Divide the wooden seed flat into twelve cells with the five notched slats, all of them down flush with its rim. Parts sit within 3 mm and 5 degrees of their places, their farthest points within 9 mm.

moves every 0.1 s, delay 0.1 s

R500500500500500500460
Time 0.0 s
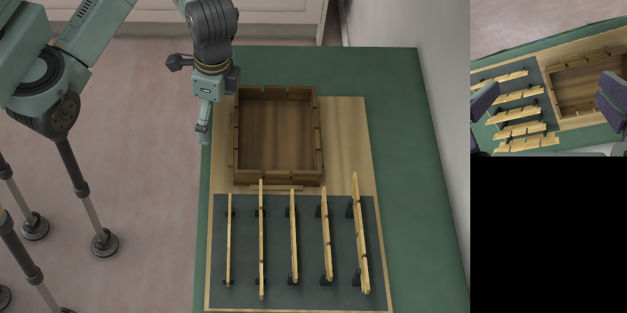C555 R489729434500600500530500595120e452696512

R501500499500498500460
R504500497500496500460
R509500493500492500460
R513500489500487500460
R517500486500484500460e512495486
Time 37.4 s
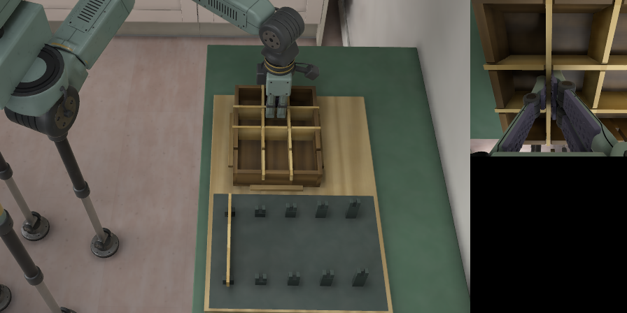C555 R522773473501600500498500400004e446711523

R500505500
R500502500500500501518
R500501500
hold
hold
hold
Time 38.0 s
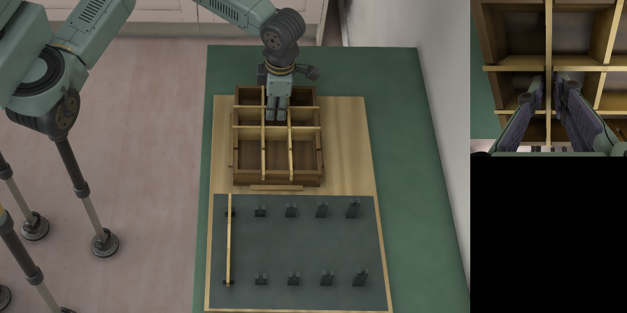C555 R522773473500600500498500400018e446711523

hold
R500498500
R500493500
R500487500
R500479500
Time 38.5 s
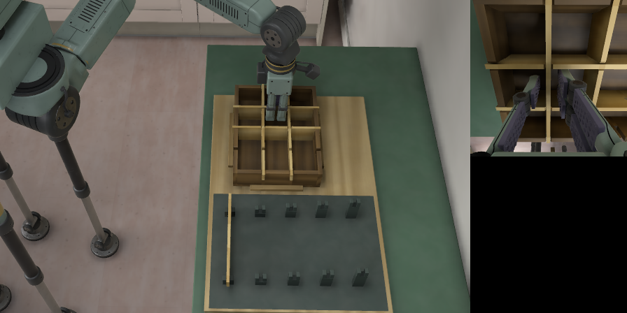C555 R522771473500600500498500400024e446710522

R500476500
R498482496500502500500
R497492490500505500500
R494499481500510500500
R491500473500515500500
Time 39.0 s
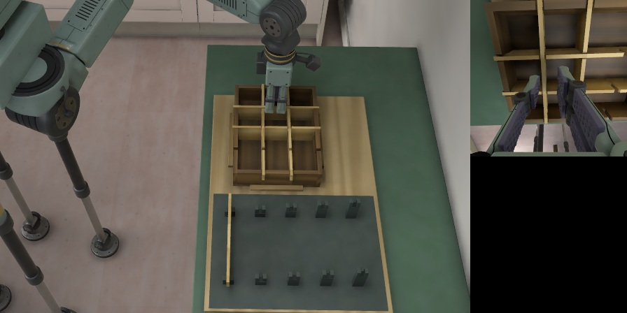C555 R521763470500600500493500400024e446706521

R489500468500518500500
R489500465500519500500
R489500464500520500500
R488500463500520500500
R488500463500520500500
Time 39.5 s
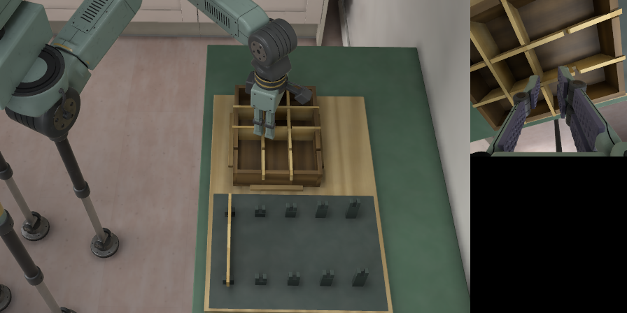C555 R515763453500600500460500409024e451706518

R488501465500520500500
R488500464499520501500
R488500463499520501500
R489500465500519500500
R488500464500520500500
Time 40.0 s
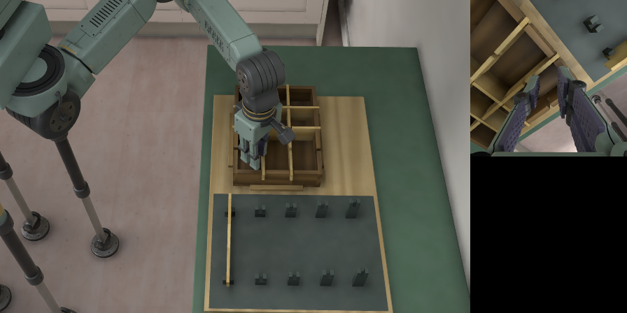C555 R509763433500600500429500429024e460706511

R488500464500520500500
R488500464499520500500
R489500464499520500500
R489500464500520500500
R489500464500519500500
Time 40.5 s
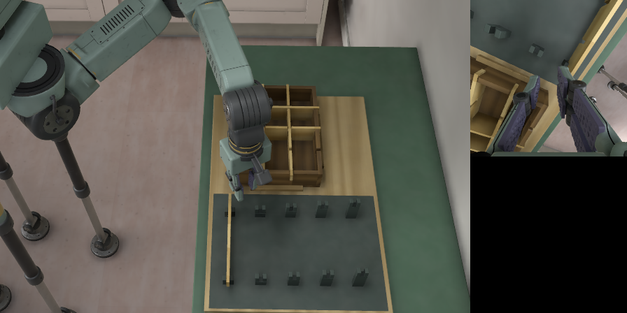C555 R503763414500600500408500460024e470707500

R488501465500519500500
R488502464499520500500
R489503466499519500500
R492508473500515500500
R494513480500511500500
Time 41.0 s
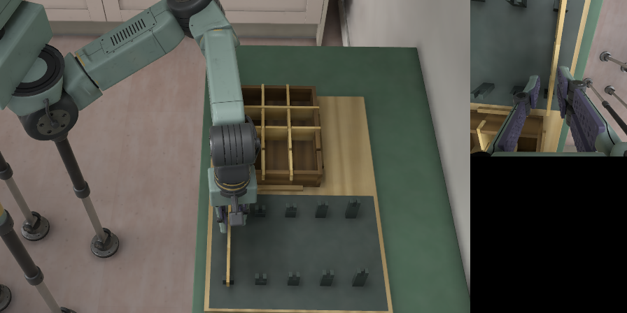C555 R497764396500600500400500494024e480708486

R496516489499506500500
R498517496
R500514499e503510500
R500509500500500500500e502508500
hold
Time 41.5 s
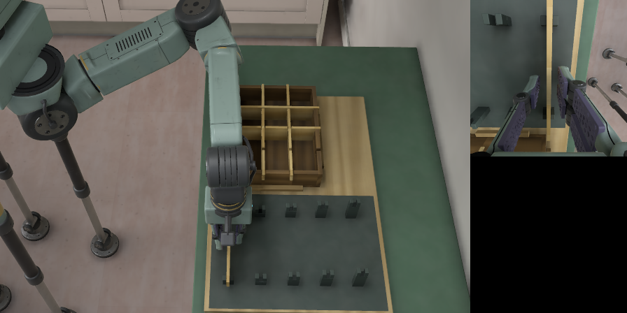C555 R496771391500600500400500502024e483712481

hold
hold
R500500500500500500476
hold
hold
hold
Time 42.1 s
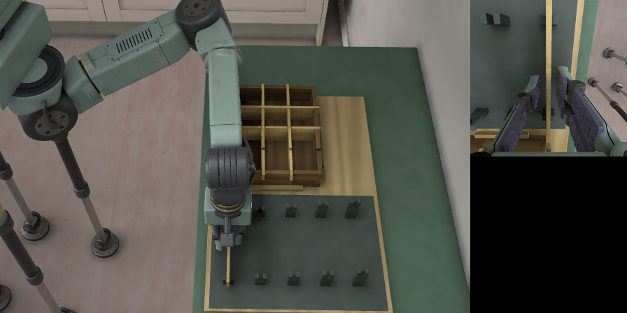C555 R495772392500600500400500502019e483713481

hold
hold
hold
hold
R500496500
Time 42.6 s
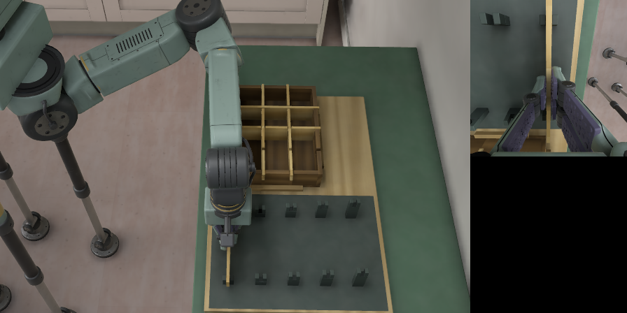C555 R495772392500600500400500502004e483713481

R500490500
R501480501500499500500
R502470504500496500500
R505467509500492500500
R507473515500488500500
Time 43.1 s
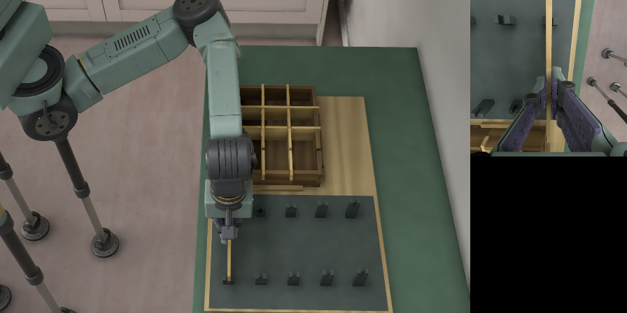C555 R496764392500600500400500500004e482709482

R510483519500484501500
R511493521500481501500
R511498523500480500500
R511500523501480500500
R512500523501480500500
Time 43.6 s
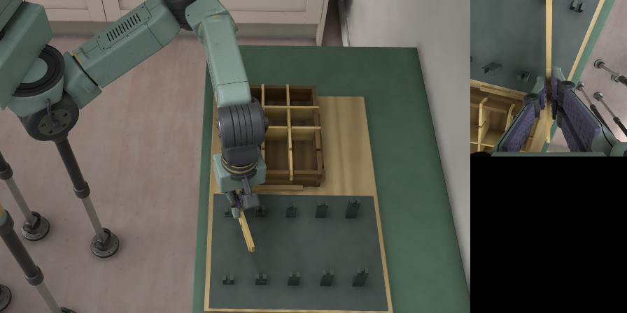C555 R501756402500600500405500470004e476705489

R512500523500481500500
R511500523500481499500
R511500524500480500500
R511500523501480500500
R512500523500480500500e491501513
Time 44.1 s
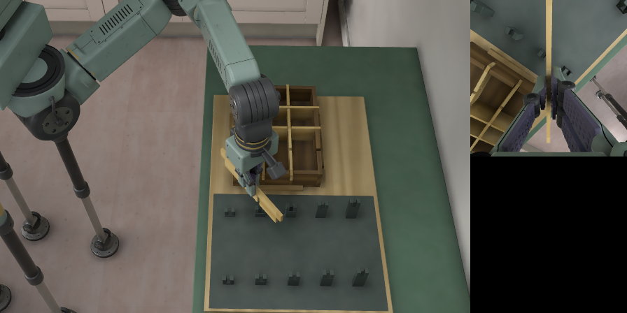C555 R507756415500600500421500438004e470703497

R512500523500480500500e496512514
R512500524500480500500e496513513
R511500523501481500500
R511500523501480500500
R511500523500480500500
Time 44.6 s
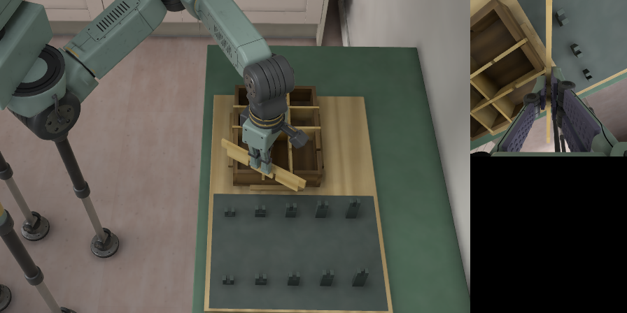C555 R513756427500600500450500414004e467706504

R512500523500480499500
R511500523500481499500
R511500522500481500500
R510500520500483500500
R508500515500487500500
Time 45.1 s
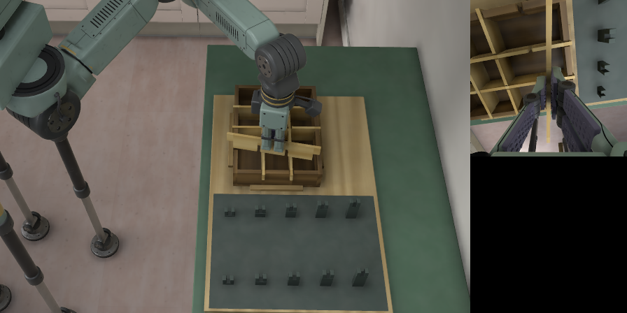C555 R519756439500600500484500401004e461704508

R505501510501491500500
R502504505
R500506501
R500506500
R500504500
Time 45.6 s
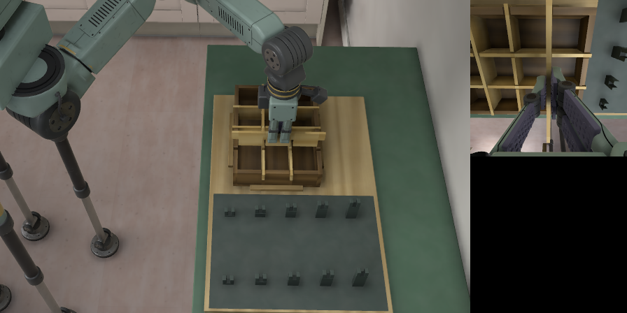C555 R522757444500600501498501400004e460704509

hold
hold
hold
R500502500
R500505499
R500510499
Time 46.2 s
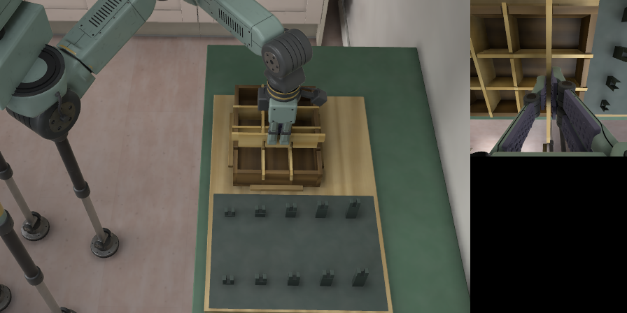C555 R522759444500600501498501400004e460704510

R500513500
R500515500
R500517500499500500500
R500518500
R500517500
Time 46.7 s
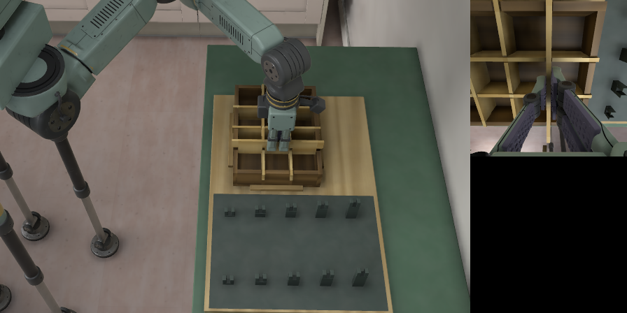C555 R522765444500600500498500400004e461707510

R500516500
R500516500
R500514500
R500512500
R500513500
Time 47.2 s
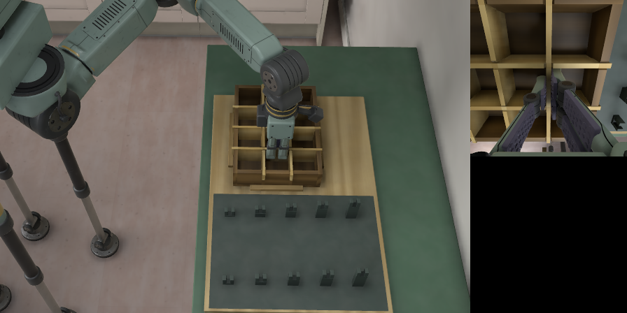C555 R521772444500600500498500400004e461710511

hold
hold
R500509500
hold
R500505500
R500502500500500501518
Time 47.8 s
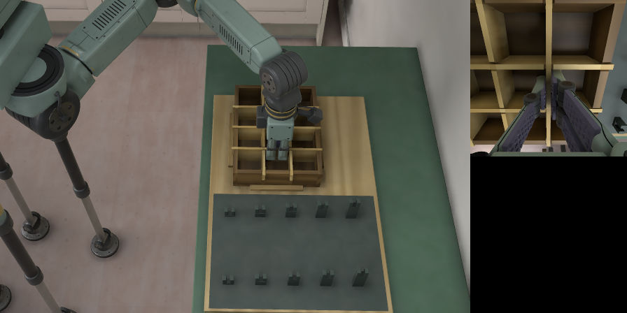C555 R521773444501600500498500400004e461711512

R500501500
hold
hold
hold
hold
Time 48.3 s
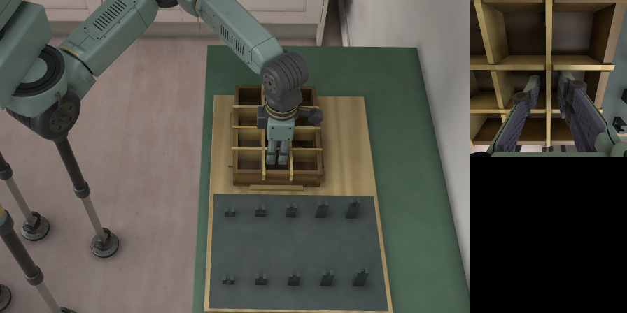C555 R521773444500600500498500400024e461711511

R500498500
R500491500
R500482500
R500467500
R500456500
R500461500
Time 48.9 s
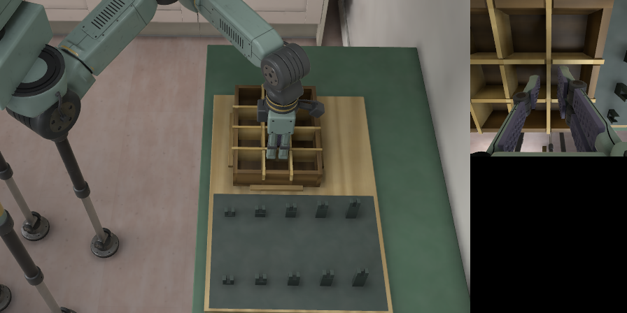C555 R521765444500600500498500400024e460707511

R500474500
R500488500
hold
hold
hold
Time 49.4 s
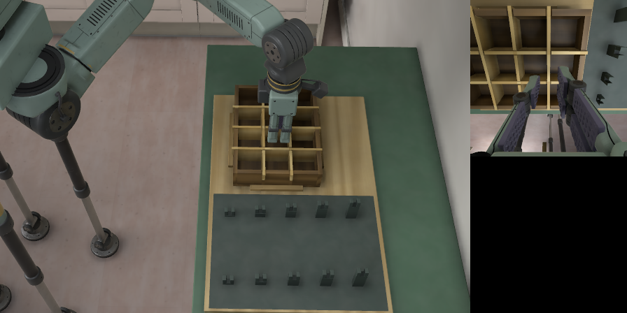C555 R521753444500600500498500400024e459702509

hold
hold
hold
hold
hold
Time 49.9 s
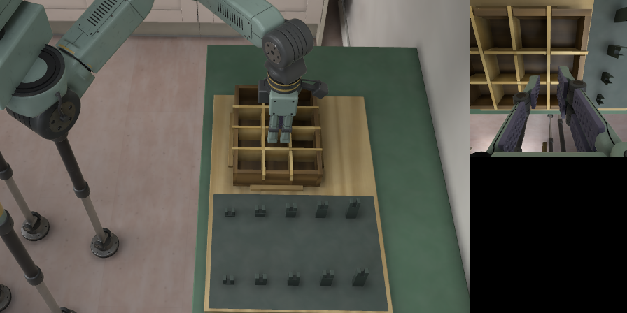C555 R521753444500600500498500400024e459702509

hold
hold
hold
hold
hold
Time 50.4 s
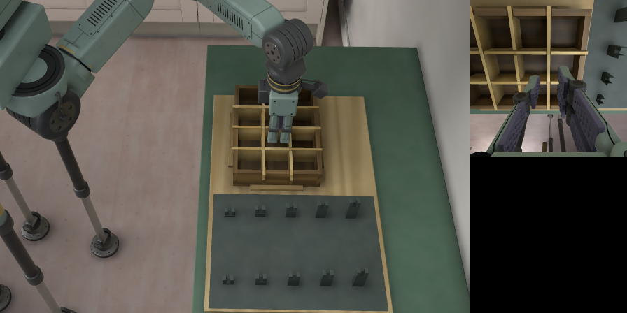C555 R521753444500600500498500400024e459702509

done
